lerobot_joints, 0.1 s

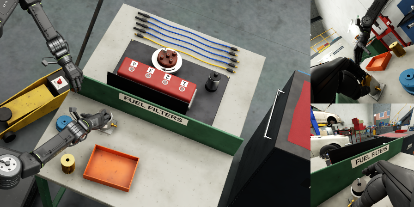R joints 86 12 -103 78 102 -20 44, 541 164 167, -33 63 -70, 88 47 1, 81, tips 13 -11 103, 18 86 105, 3 90 106, -10 90 102, -23 88 85. L joints 80 96 -107 131 61 -4 11, 422 264 150, 37 -29 -88, -70 53 -47, 12, tips 12 -26 104, 20 -50 105, 6 -50 106, -9 -36 47, -18 -35 43. Torso joints 802. Base. Camera 849 -733 1800, -4 53 -85, 96 26 12
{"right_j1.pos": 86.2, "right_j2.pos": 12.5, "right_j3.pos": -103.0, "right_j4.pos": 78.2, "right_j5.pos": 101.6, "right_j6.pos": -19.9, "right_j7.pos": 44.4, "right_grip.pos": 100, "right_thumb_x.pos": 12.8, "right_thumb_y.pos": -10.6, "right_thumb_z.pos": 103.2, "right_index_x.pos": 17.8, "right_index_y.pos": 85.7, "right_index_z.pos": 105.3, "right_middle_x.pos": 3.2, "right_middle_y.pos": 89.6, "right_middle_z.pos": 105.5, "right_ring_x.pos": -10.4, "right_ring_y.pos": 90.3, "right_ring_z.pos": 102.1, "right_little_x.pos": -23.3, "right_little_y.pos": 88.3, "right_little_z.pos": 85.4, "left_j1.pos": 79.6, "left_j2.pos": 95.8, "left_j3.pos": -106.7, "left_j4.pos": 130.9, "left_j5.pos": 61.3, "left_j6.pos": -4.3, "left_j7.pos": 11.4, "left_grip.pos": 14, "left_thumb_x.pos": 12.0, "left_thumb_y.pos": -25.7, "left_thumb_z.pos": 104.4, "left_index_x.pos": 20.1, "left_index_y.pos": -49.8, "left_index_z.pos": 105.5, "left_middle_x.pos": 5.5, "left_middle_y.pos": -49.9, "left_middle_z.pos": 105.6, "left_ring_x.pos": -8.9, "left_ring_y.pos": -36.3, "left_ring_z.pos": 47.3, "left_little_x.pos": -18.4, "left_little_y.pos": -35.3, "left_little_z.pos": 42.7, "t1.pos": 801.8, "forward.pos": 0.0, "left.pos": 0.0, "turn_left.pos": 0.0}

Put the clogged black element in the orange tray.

{"right_j1.pos": 77.3, "right_j2.pos": 4.0, "right_j3.pos": -94.1, "right_j4.pos": 57.9, "right_j5.pos": 109.9, "right_j6.pos": -27.7, "right_j7.pos": 23.8, "right_grip.pos": 100, "right_thumb_x.pos": 12.8, "right_thumb_y.pos": -10.6, "right_thumb_z.pos": 103.3, "right_index_x.pos": 17.9, "right_index_y.pos": 88.7, "right_index_z.pos": 104.8, "right_middle_x.pos": 3.3, "right_middle_y.pos": 89.1, "right_middle_z.pos": 105.5, "right_ring_x.pos": -10.7, "right_ring_y.pos": 89.5, "right_ring_z.pos": 102.1, "right_little_x.pos": -23.3, "right_little_y.pos": 88.5, "right_little_z.pos": 85.5, "left_j1.pos": 79.7, "left_j2.pos": 95.9, "left_j3.pos": -106.9, "left_j4.pos": 130.9, "left_j5.pos": 61.1, "left_j6.pos": -4.2, "left_j7.pos": 11.5, "left_grip.pos": 0, "left_thumb_x.pos": 13.0, "left_thumb_y.pos": -33.7, "left_thumb_z.pos": 102.4, "left_index_x.pos": 18.9, "left_index_y.pos": -47.3, "left_index_z.pos": 104.7, "left_middle_x.pos": 5.3, "left_middle_y.pos": -45.3, "left_middle_z.pos": 103.8, "left_ring_x.pos": -9.0, "left_ring_y.pos": -36.5, "left_ring_z.pos": 47.3, "left_little_x.pos": -18.1, "left_little_y.pos": -35.4, "left_little_z.pos": 42.7, "t1.pos": 802.1, "forward.pos": 0.2, "left.pos": -0.1, "turn_left.pos": 0.0}
